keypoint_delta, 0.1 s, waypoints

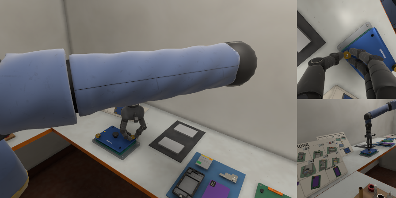R -55 634 799, 0 100 0, -98 0 -21, 13, tips 0 -20 177, 15 17 178, -15 15 178. Base. Camera 695, 2 47 88, 100 -4 0

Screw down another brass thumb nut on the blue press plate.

R500501498485499484513499513t500513495i500492497m500493497 B500501501
